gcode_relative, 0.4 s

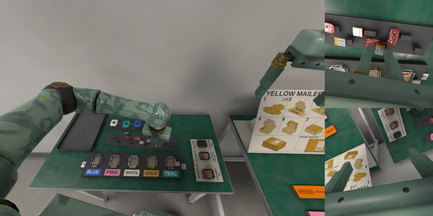R 410 -212 400, 0 0 -100, 0 100 0, 110. L 405 104 40, -5 4 -100, 1 -100 -4, 25. Base. Camera 146 18 584, 66 15 -74, 22 -98 0

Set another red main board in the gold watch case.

T2 G91 G1 X0.4 Y0.1 Z-3.4
